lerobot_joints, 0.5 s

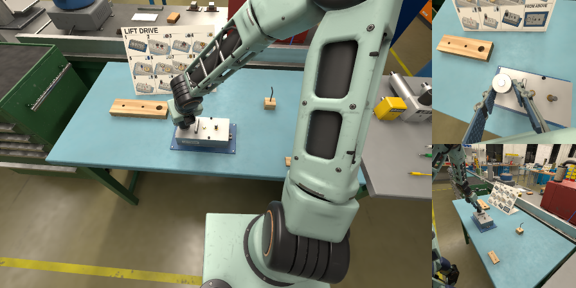R joints 9 35 52 126 -92 29 -91, 461 275 127, 42 20 -88, 44 -90 0, 44. Torso joints 430. Base. Camera -10 137 693, 54 2 -84, 3 -100 0
{"j1.pos": 9.2, "j2.pos": 35.0, "j3.pos": 52.0, "j4.pos": 126.2, "j5.pos": -92.0, "j6.pos": 28.9, "j7.pos": -91.5, "grip.pos": 32, "t1.pos": 430.3, "forward.pos": 0.0, "left.pos": 0.0, "turn_left.pos": 0.0}

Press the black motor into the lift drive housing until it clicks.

{"j1.pos": 8.7, "j2.pos": 35.3, "j3.pos": 51.4, "j4.pos": 126.5, "j5.pos": -93.8, "j6.pos": 28.8, "j7.pos": -89.8, "grip.pos": 25, "t1.pos": 430.0, "forward.pos": -0.1, "left.pos": 0.0, "turn_left.pos": 0.0}
